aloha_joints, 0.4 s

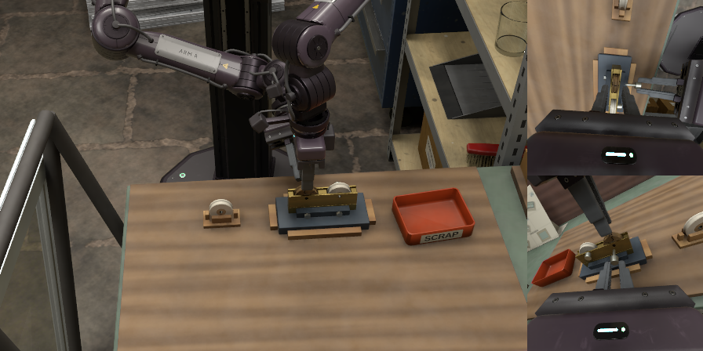R joints 53 -3 -106 80 39 -65 79, 515 210 70, 87 28 -40, 16 -94 -31, 13. L joints 108 29 -121 76 -71 20 56, 579 218 122, 0 0 -100, -98 -17 0, 25. Torso joints 730. Base. Camera 1589 257 1127, -71 -8 -70, -11 99 -1
[1.876, 0.513, -2.119, 1.326, -1.244, 0.346, 0.973, 0.23, 0.928, -0.058, -1.842, 1.389, 0.673, -1.135, 1.376, 0.12, 0.730, 0.000, 0.000, 0.000]

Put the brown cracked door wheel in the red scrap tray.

[1.854, 0.515, -2.121, 1.325, -1.227, 0.330, 0.975, 0.23, 0.928, -0.058, -1.842, 1.389, 0.673, -1.135, 1.376, 0.00, 0.730, 0.000, 0.000, 0.000]
